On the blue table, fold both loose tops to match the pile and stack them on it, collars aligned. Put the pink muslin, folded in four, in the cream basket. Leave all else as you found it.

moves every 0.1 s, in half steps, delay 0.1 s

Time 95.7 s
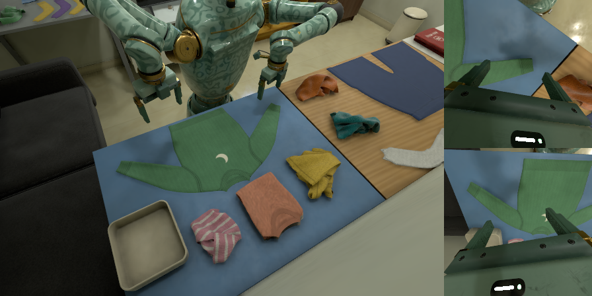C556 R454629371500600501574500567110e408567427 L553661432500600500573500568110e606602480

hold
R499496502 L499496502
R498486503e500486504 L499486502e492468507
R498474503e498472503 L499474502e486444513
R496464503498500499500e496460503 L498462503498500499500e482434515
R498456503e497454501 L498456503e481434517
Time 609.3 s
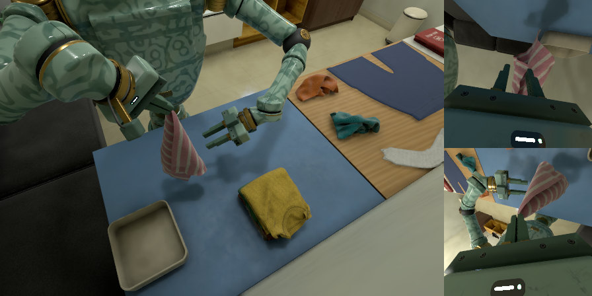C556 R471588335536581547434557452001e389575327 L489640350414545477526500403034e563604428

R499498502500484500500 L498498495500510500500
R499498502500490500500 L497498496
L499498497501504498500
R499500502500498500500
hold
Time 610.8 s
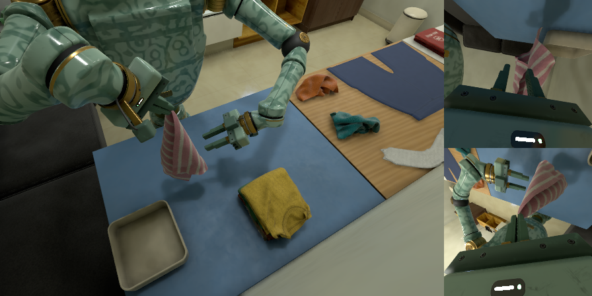C556 R471588335531581550438557446001e391574327 L489640349413545482520500402034e562604425

hold
hold
hold
hold
hold
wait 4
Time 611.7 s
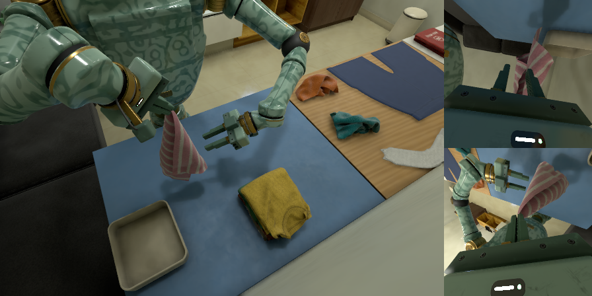C556 R471588335531581550438557446001e391574327 L489640349413545482520500402034e562604425

hold
hold
hold
hold
hold
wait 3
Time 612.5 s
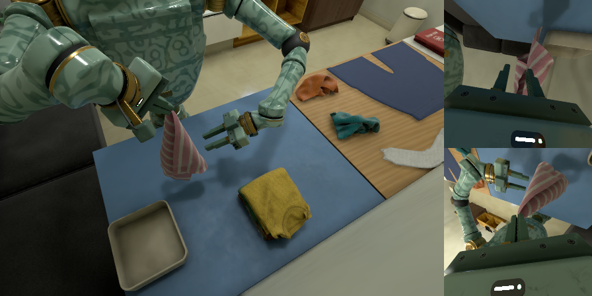C556 R471588335531581550438557446001e391574327 L489640349413545482520500402034e562604425

hold
hold
hold
hold
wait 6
L496494500500498500500
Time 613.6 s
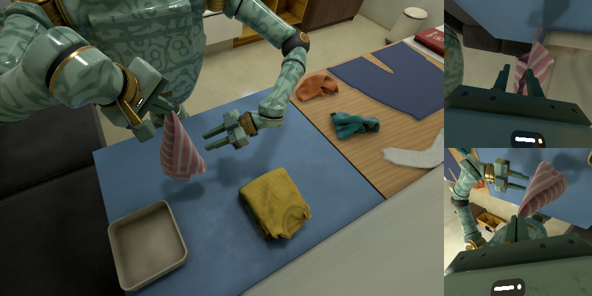C556 R471588335531581550438557446001e391574327 L489640349413545482520500402034e562604425

L491490500500494500500
L486480497500490500500e508486502
L481472497500488500500
L475466495500484500500
L471462495500482500500
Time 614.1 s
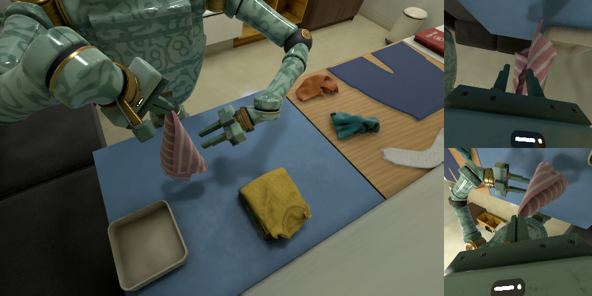C556 R471588335531581550438557446001e391574327 L484635348415546474530500404034e564601426

L470462497500484500500
L477466496500486500500
L483478497500490500500
L489486499500494500500
hold
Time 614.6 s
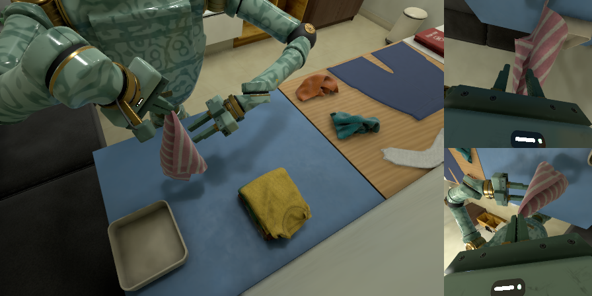C556 R471588335531581550438557446001e391574327 L479628347419546464540500408034e565597425

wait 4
L499498502
hold
hold
L498500499
L495502497
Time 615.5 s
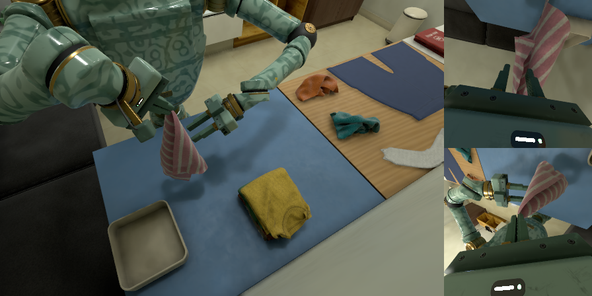C556 R471588335531581550438557446001e391574327 L479627347419546464540500408034e565597425

L490504492
L487504490
L483504489
L481506489499498502500
L479510488
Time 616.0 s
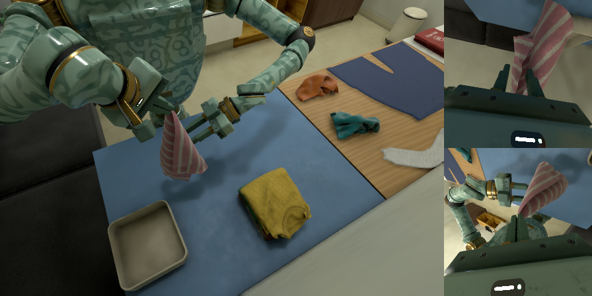C556 R471588335531581550438557446001e391574327 L475629344418545464541500409034e563598421

L476510489500500500500
L478510490
L480512491
L486514497
L492516502500502500500
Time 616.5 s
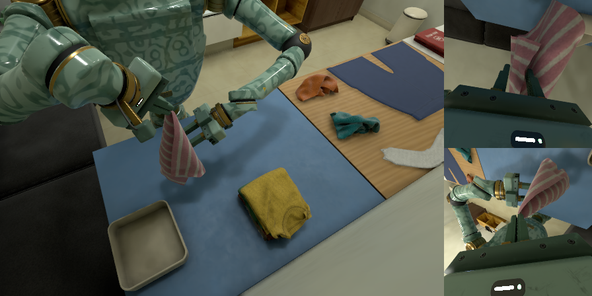C556 R471588335531581550438557446001e391574327 L470632341418545464541500409034e560601417

L496520507500504500500
L498522508500506500500
L499524506500506500500
L500524504498506499497e496510500
L504524505500506500500
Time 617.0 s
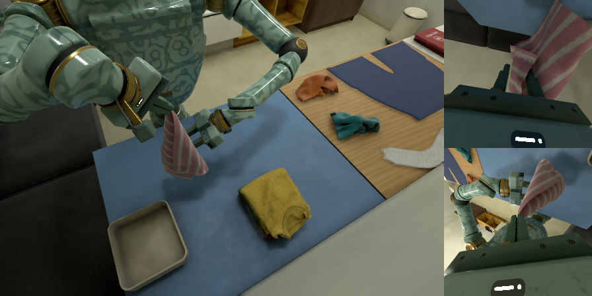C556 R471588335531581550438557446001e391574327 L469639343417545468536500407032e558605417

L506522506500504500500
L506520506500504500500
L507516504
L506512501500502500500
L504508500
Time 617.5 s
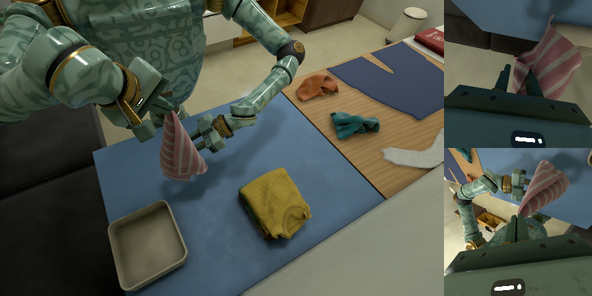C556 R471588335531581550438557446001e391574327 L471644344416545471533500406031e557607418

hold
L501500503
hold
hold
hold
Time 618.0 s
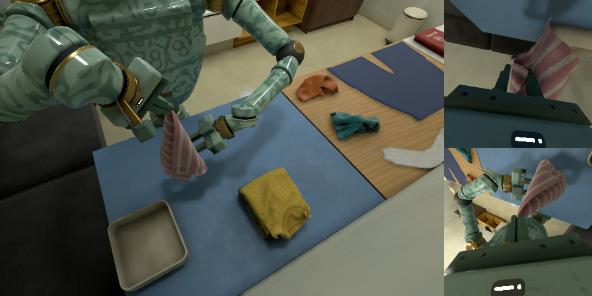C556 R471588335531581550438557446001e391574327 L471644344416545471533500406031e557608419

hold
hold
hold
hold
hold
hold
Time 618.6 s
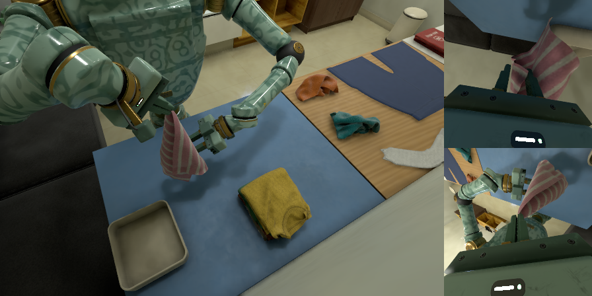C556 R471588335531581550438557446001e391574327 L471644344416545471533500406031e557608419

hold
hold
hold
L500500500500500500492
L501500498500500500485
L501502498
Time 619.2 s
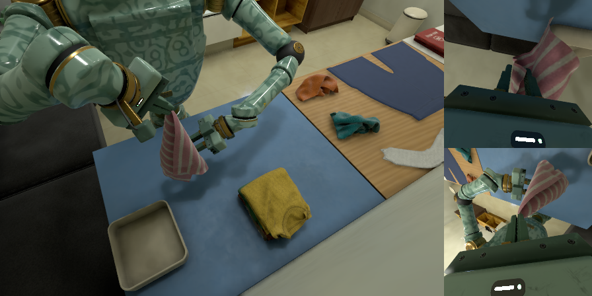C556 R471588335531581550438557446001e391574327 L472644344416545471533500406016e557608419

L501502498500500500494
L501500498
L501500498
L501500498498500499497
hold
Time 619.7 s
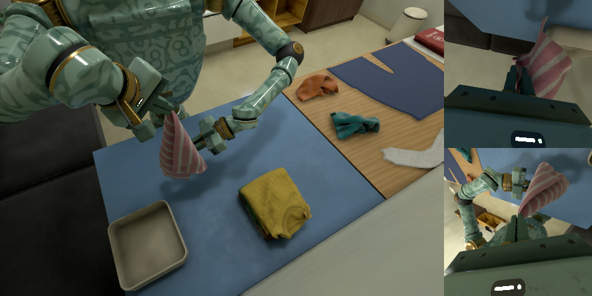C556 R471588335531581550438557446001e391574327 L472645343416545471533500406003e557608418

L500498500500500500506
L500498500500500500495
hold
L499500502
hold
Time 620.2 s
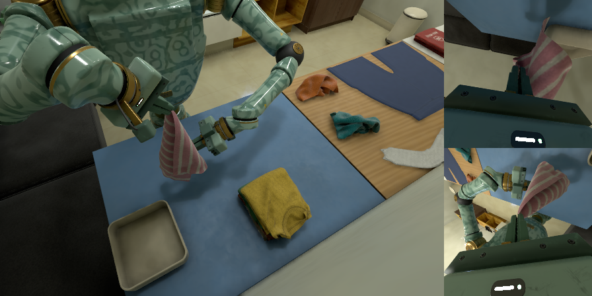C556 R471588335531581550438557446001e391574327 L472645343416545471533500406003e557608418

hold
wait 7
R500498500500502500500 L502498501
R499498502500504500500 L505498503
R497500501497508501500 L510496506501500498500
R497500501497514501500 L513494510502498497500
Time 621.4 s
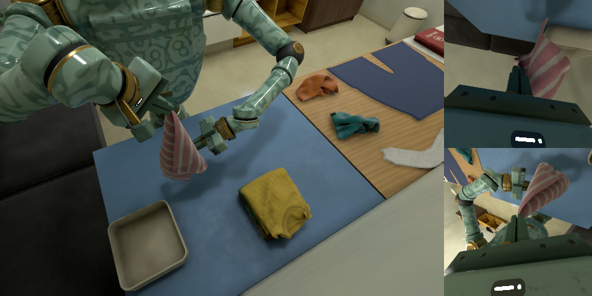C556 R471588335533581548436557448001e390574327 L473644343416546471533500406002e558608419

R496500503499518502500 L517492510503498495500
R495500502499522502500 L521490512503498495500
R493500501499526502500 L524488514502498492500
R493498501499530502500 L525486516502498492500
R493498501498530503500 L528486516504498493500
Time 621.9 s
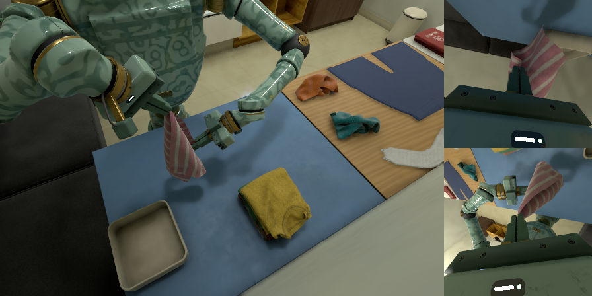C556 R469588335541582539425555463001e384575326 L479642347420551470535500406002e562602423

R495500502498530503500 L528484516504498493500
R495502502498530503500 L524482514502498492500
R493502501499530502500 L524484514503498490500
R493500501500530504500 L524482514504498489500
R493502501501530507500 L524482514505498487500e514464508
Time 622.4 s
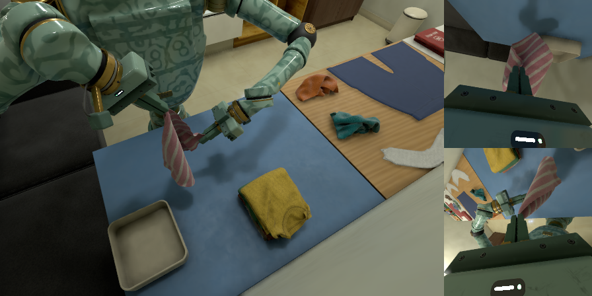C556 R468589335547584526416552484001e377574327 L486637350425559470537500407002e566596427

R495502502501528507500 L524480514505496487500
R492502502501530507500 L524478514504496484500
R492504502501530507500 L524478514504496484500
R493504501501530507500 L524474514506498485500
R493504501503528506500 L524474514506498485500
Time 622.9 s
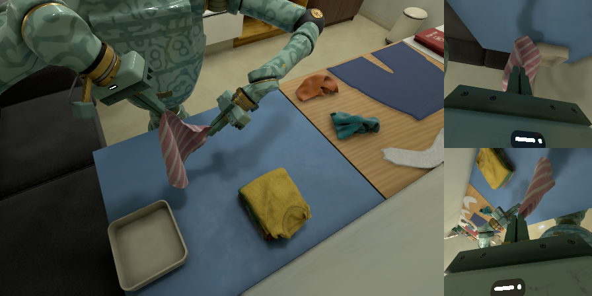C556 R466590335547587513412546509001e374570327 L493631354434569470540499409002e569587429

R493504501503528506500 L523474513504496484500
R493506501501528507500 L521476512504496484500
R494506503501530507500 L521474512504498484500
R494506503501530507500 L519474511506498485500
R494508503502530508500 L519476511506496485500
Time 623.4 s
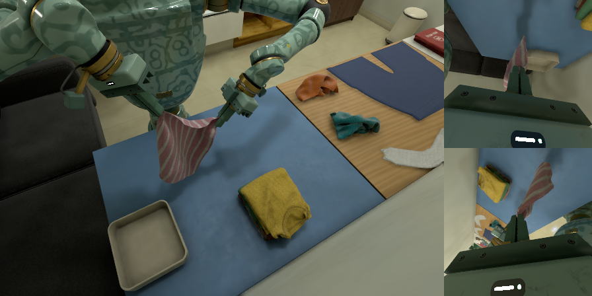C556 R464591335543590502415540533001e372565327 L499624357446579472543497410002e570579430

R493508501502528508500 L517478510505496482500
R494510503505528507500 L517480510505496482500
R494512503507528508500 L516480509506498481500
R495514504507528508500 L516480509505498478500
R495518504508528507500 L516480509505498478500
